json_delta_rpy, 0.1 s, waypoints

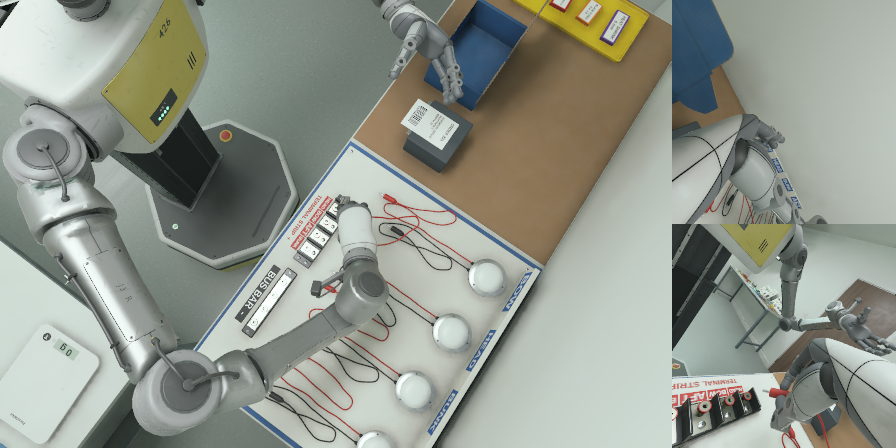R 515 -43 107, -11 36 -93, -49 79 36, 2, tips 17 36 122, 19 59 123, 7 49 68, -11 46 60. L 546 188 329, 30 -95 9, -90 -25 35, 104, tips 9 10 133, 25 -112 135, 6 -113 135, -11 -113 131. Base. Camera 568 -260 1093, -7 19 -98, 90 43 2

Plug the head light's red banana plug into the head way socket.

{"right": {"position": {"x": -15.5, "y": 9.3, "z": 0.0}, "rotation": {"roll": 4.2, "pitch": -6.1, "yaw": 5.3}, "grip": 0.00, "thumb": {"thumb_x": -2.0, "thumb_y": 6.1, "thumb_z": -2.0}, "index": {"index_x": 1.6, "index_y": -7.0, "index_z": -3.5}, "middle": {"middle_x": 0.0, "middle_y": -0.8, "middle_z": 0.6}, "ring": {"ring_x": -0.8, "ring_y": -0.4, "ring_z": 0.1}}, "left": {"position": {"x": 0.1, "y": -0.1, "z": 0.0}, "rotation": {"roll": 0.1, "pitch": -0.1, "yaw": 0.0}}, "base": {"forward": -0.1, "left": 0.1, "turn_left": 0.0}}
